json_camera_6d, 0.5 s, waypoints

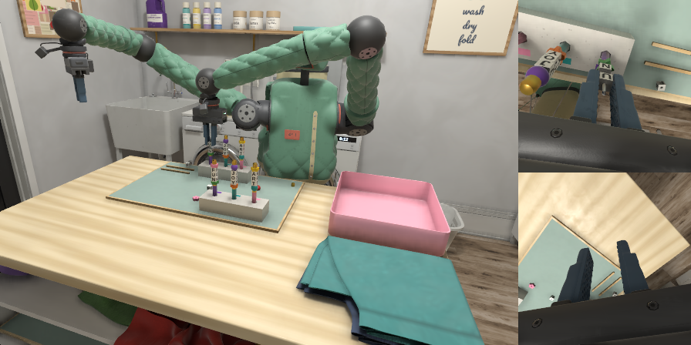R -557 -235 1037, -3 93 36, -60 -31 74, 28. L -173 -109 1176, -3 93 36, -95 -14 29, 14. Camera 1322, 3 -93 -36
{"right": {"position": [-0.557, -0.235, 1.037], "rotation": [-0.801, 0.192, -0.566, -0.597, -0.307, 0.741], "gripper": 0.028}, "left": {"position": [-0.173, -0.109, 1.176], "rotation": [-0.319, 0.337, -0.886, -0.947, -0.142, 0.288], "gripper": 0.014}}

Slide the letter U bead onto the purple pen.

{"right": {"position": [-0.557, -0.235, 1.037], "rotation": [-0.802, 0.193, -0.566, -0.597, -0.307, 0.741], "gripper": 0.028}, "left": {"position": [-0.174, -0.100, 1.179], "rotation": [-0.319, 0.326, -0.890, -0.947, -0.141, 0.288], "gripper": 0.025}}
